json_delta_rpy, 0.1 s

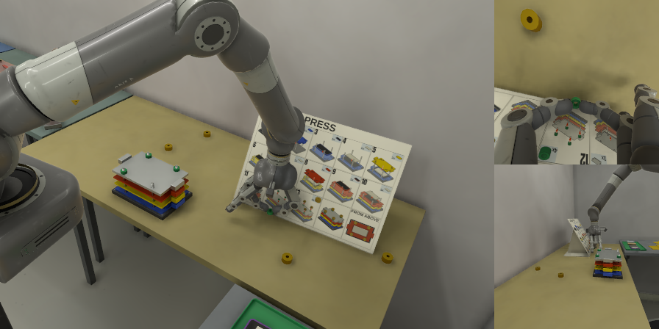R 560 -321 39, 0 1 -100, -18 98 1, 10, tips 0 -19 159, 30 108 170, 0 14 160, -30 95 176. Base. Camera -243 -576 794, 75 31 -58, 43 -90 7

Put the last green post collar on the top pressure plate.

{"arm": {"position": {"x": -2.9, "y": 6.9, "z": 11.5}, "rotation": {"roll": 0.0, "pitch": -0.1, "yaw": 1.4}, "grip": 0.00, "index": {"index_x": 0.0, "index_y": -1.5, "index_z": 1.3}}}
